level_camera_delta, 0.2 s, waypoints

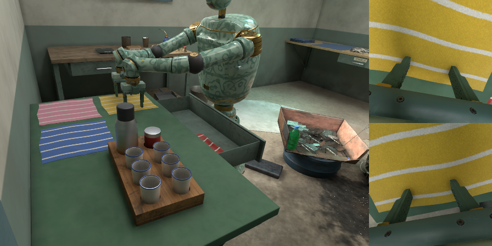R -313 483 1272, 1 100 -1, -89 1 -47, 70. L -226 484 1109, 0 100 0, 88 0 47, 70. Base. Camera 1297, 3 45 89, 100 -6 0

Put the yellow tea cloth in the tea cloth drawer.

R501504500 L500504500500500500500 B500500500
